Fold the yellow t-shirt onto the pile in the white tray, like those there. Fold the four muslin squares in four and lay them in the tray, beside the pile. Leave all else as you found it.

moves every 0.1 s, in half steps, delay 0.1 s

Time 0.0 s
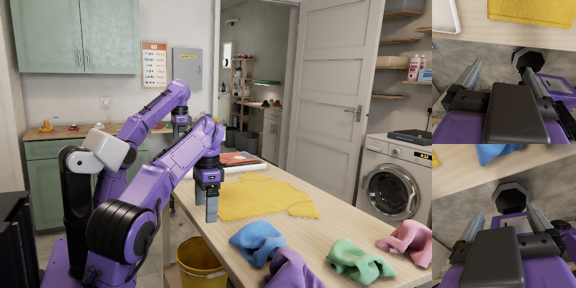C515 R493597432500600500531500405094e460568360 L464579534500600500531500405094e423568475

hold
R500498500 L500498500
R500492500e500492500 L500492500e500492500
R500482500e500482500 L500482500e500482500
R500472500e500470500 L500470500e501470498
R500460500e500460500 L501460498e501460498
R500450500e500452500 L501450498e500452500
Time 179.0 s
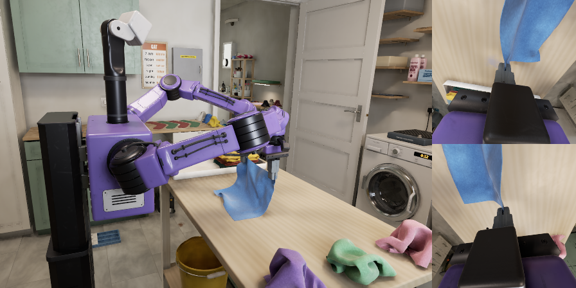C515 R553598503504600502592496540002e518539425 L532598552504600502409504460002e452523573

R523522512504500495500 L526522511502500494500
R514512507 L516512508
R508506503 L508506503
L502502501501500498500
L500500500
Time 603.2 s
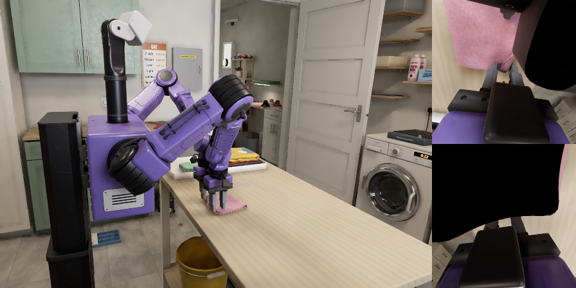C515 R502628499500600507589497545029e507519431 L493627523507600493411503455029e447517573

R454502474e494492492 L452502479
R457496472500500500503 L451496481500500500503
R463490472 L456490487
R477478475 L464480494
R486466478 L474466502e467486516
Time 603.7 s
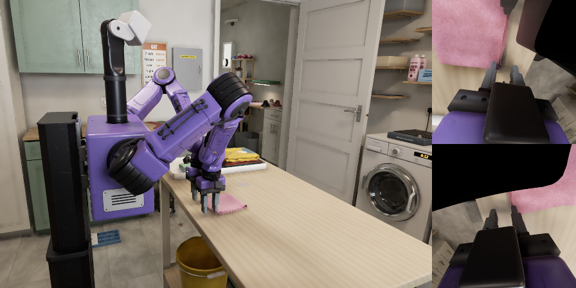C515 R495627494498600507589499545032e506518428 L485627520504600492411500455032e445515572

R496460482 L483458507e463488521
R499460485 L489458509e465492522
R501464490 L493464508e469494517
R503472492 L496472507
R502480494 L498480506
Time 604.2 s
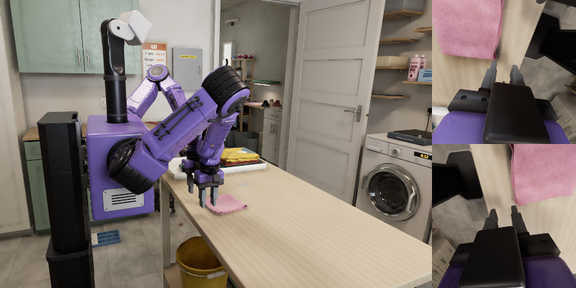C515 R494620491498600507589499545032e504514422 L481619521505600492411500455032e438512576

hold
hold
hold
hold
R507492486497502501507 L513494505502500501500
R513484468497502501515 L529490508503498503500
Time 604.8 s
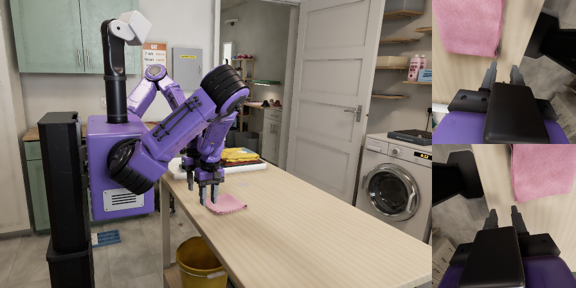C515 R494618490498600506589499545032e503513420 L481618521504600492411500455032e436512577

R523470445496504501500 L550486513505498504500
R530460426494504498507 L568488513505498504500
R536452413494504498500e472498395 L581492511507498504500
R536450407494504498507e467506387 L587498506
R536446407494504498500e463512386 L591504500506496502500
